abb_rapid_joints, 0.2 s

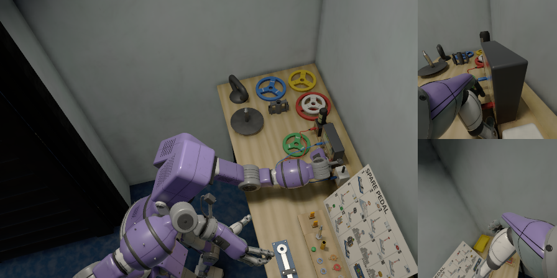R joints 36 145 39 116 119 -62 126, 383 -129 1464, 58 53 -62, 63 -77 -7, 96, tips 15 -12 123, 21 106 124, 4 106 125, -13 107 122. L joints 58 12 9 62 -39 -90 111, 566 476 891, 37 22 -90, 52 -85 0, 31, tips 15 -15 108, 16 -78 108, 6 -44 72, -10 -41 64. Torso joints 478. Base. Camera 484 -520 2575, -23 51 -83, 96 24 -13
T_ROB_R: MoveAbsJ [35.5,145.3,39.2,116.3,118.8,-62.3,125.9], vmax, fine, tool0;
T_ROB_R: g_MoveTo 96.0;
T_ROB_R: Set_thumb [14.9,-12.0,123.1];
T_ROB_R: Set_index [21.1,105.6,124.2];
T_ROB_R: Set_middle [3.9,106.3,125.3];
T_ROB_R: Set_ring [-12.5,106.7,121.6];
T_ROB_L: MoveAbsJ [58.4,12.4,9.4,62.5,-38.6,-90.4,110.8], vmax, fine, tool0;
T_ROB_L: g_MoveTo 31.2;
T_ROB_L: Set_thumb [15.3,-15.0,108.2];
T_ROB_L: Set_index [15.7,-78.5,108.3];
T_ROB_L: Set_middle [6.0,-44.0,71.8];
T_ROB_L: Set_ring [-9.9,-40.7,63.8];
Set_torso [478.4];
Set_base [0.0,0.0,0.0];

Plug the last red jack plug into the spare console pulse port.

T_ROB_L: g_MoveTo 32.7;
T_ROB_L: Set_thumb [15.3,-13.7,108.6];
T_ROB_L: Set_index [15.7,-79.5,109.4];
T_ROB_L: Set_middle [5.7,-44.1,73.3];
T_ROB_L: Set_ring [-10.0,-40.6,65.6];
